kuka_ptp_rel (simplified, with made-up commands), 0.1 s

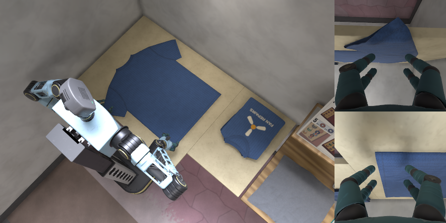R joints -15 75 -54 134 -11 -55 -2, 264 -265 49, 47 0 -88, 1 100 0, 62, tips 19 -39 131, 19 39 131, -19 39 131, -19 -40 131. L joints -47 56 -51 121 -81 -62 26, 175 224 55, 82 0 -57, 0 100 0, 62, tips 19 39 131, 19 -39 131, -19 -39 131, -19 39 131. Torso joints 801. Base. Camera 57 -611 1700, 20 28 -94, 64 -76 -9

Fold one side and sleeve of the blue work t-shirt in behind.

R: PTP_REL {A1 -0.64, A2 -0.29, A3 -0.22, A4 -0.65, A5 -2.29, A6 0.58, A7 1.21}
R: GRIP(53.1)
R: SET_thumb({thumb_x 0.0, thumb_y 1.2, thumb_z 0.0})
R: SET_index({index_x 0.0, index_y -1.7, index_z 0.0})
R: SET_middle({middle_x 0.0, middle_y -1.7, middle_z 0.0})
L: PTP_REL {A1 0.21, A2 -0.30, A3 -0.08, A4 -0.67, A5 -0.23, A6 0.18, A7 0.39}
L: GRIP(53.0)
L: SET_thumb({thumb_x 0.0, thumb_y -2.6, thumb_z 0.0})
L: SET_index({index_x 0.0, index_y 1.4, index_z 0.0})
L: SET_middle({middle_x 0.0, middle_y 1.4, middle_z 0.0})
L: SET_ring({ring_x 0.0, ring_y -1.5, ring_z 0.0})
